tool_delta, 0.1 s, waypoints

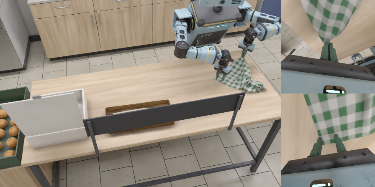R 556 1369 1489, 1 100 0, 72 -1 -69, 38. L 767 1313 1683, -1 100 5, -82 -4 57, 2. Base. Camera 1386, -2 71 70, 100 3 0

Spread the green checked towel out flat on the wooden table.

R500500505500500500500 L501500500500500500498 B500500500
